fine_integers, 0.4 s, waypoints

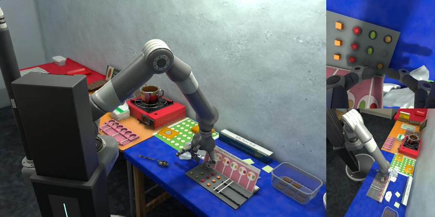R 321 -457 36, 2 3 -100, 44 90 4, 21, tips 0 -23 158, 30 125 157, 0 22 160, -30 122 159. Base. Camera -798 -481 917, 87 17 -46, 18 -98 -1
32052,-45737,3615,7076,30495,600,2138,0,-2312,15802,3034,12467,15663,0,2156,16024,-3034,12246,15903,0,0,0

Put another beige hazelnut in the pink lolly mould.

32091,-45677,1201,7223,30460,576,2169,0,-2337,15806,3034,12474,15655,0,2168,16016,-3034,12568,15586,1,-5,1
